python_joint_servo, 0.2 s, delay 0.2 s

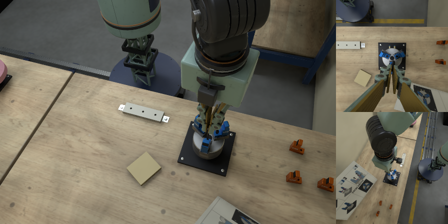R joints 52 43 93 0 44 -134, 543 -661 195, 0 0 -100, 99 -13 0, 4. Torso joints 220. Camera 582 -992 778, -22 48 -85, 95 32 -6
arm.servo_j([0.910, 0.756, 1.619, -0.003, 0.769, -2.344])
arm.gripper.move(0.004)
torso.move(0.220)

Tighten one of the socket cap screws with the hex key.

arm.servo_j([0.910, 0.758, 1.621, -0.002, 0.761, -2.203])
arm.gripper.move(0.000)
